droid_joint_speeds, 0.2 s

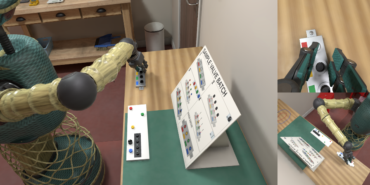R joints 115 18 75 112 98 45 22, 616 237 44, 16 51 -85, 95 -30 0, 31. Torso joints 420. Base. Camera 839 -838 766, -18 75 -64, 98 15 -10

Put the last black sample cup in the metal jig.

[0.01, 0.01, 0.01, 0.00, 0.02, 0.01, -0.01, 0.72, 0.001, 0.000, 0.000, 0.00]
